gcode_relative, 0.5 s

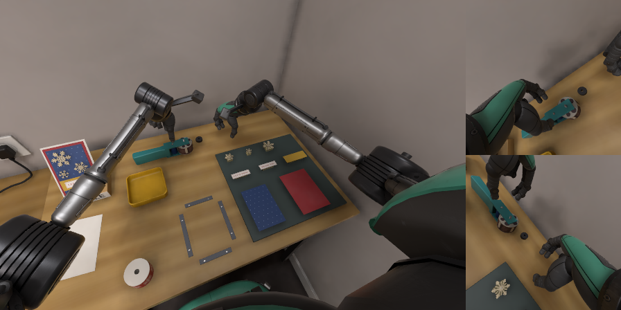R 594 -216 75, 1 0 -100, 93 36 1, 44, tips 15 18 124, 24 77 125, 7 76 125, -10 40 66, -22 39 59. L 623 -30 100, -1 1 -100, -100 -1 1, 43, tips 15 -18 125, 24 -76 126, 6 -76 125, -10 -41 66, -21 -39 59. Base. Camera 110 -30 556, 59 -26 -76, -37 -93 3

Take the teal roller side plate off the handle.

T1 G91 G1 X0.2 Y0.0 Z-0.4 A0.0 B0.0 C0.0 S69.6
T1 M100 (thumb) 0.2 -12.8 0.0
T1 M100 (index) -0.5 11.8 -0.2
T1 M100 (middle) 0.0 13.8 0.1
T2 G91 G1 X0.2 Y1.3 Z-27.7
